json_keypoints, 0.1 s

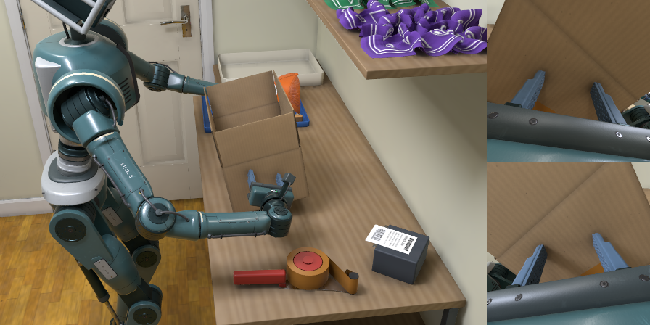R 491 -200 966, 2 100 -1, 96 -2 -26, 70. L 500 152 957, -1 -100 1, -95 1 30, 70. Base. Camera 247 -1497 1828, 12 84 -53, 99 -15 -1
{"right": {"points": [488.1, -319.7, 967.2, 447.2, -198.7, 978.1, 534.1, -200.8, 954.3]}, "left": {"points": [501.6, 272.4, 956.1, 457.2, 153.0, 970.3, 543.6, 151.9, 943.4]}, "base": [0.0, 0.0, 0.000]}

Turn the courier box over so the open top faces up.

{"right": {"points": [486.6, -308.7, 951.3, 451.9, -186.9, 970.8, 532.5, -190.7, 931.5]}, "left": {"points": [504.3, 269.7, 940.8, 459.3, 151.7, 962.7, 538.9, 147.9, 921.0]}, "base": [-0.1, 0.2, 0.000]}
